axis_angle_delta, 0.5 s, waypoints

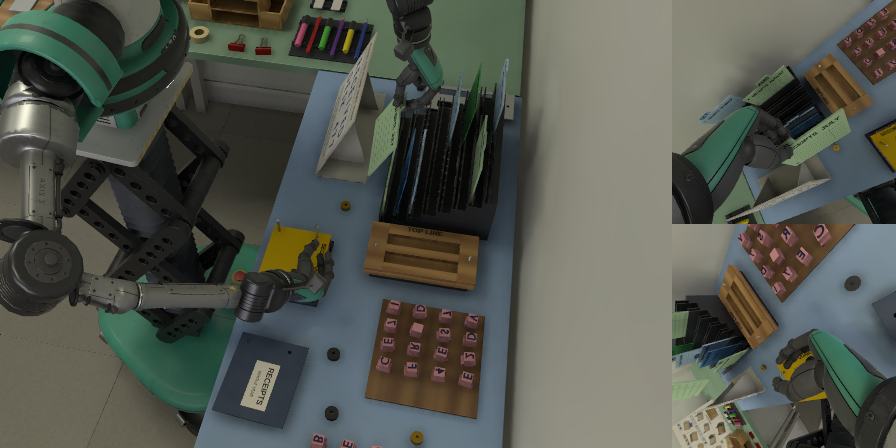R 412 -158 124, -3 99 -12, 48 -9 -87, 20, tips 15 29 124, 24 64 125, 6 64 125, -10 40 66, -22 40 59. L 503 110 279, -45 -3 -89, -89 -6 45, 0, tips 15 -40 124, 23 -55 125, 6 -54 125, -10 -42 56, -22 -41 51. Base. Camera 630 -882 1184, -15 59 -79, 97 25 0

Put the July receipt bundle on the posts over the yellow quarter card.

right position: 4.4 3.4 1.8; rotation: 0.37 -0.90 0.21 20.7; gripper: 1.9; thumb: 0.0 0.0 0.0; index: 0.0 0.0 0.0; middle: 0.0 -0.1 -0.1; ring: 0.0 0.0 0.0; little: 0.1 -0.1 0.1
left position: -1.3 -8.2 -7.4; rotation: -0.07 1.00 0.05 11.2; thumb: 0.2 -1.2 -0.4; index: -0.1 0.6 -0.2; middle: -0.1 0.5 -0.2; ring: 0.0 0.0 0.0; little: 0.0 0.0 0.0
base: 0.0 0.0 0.0
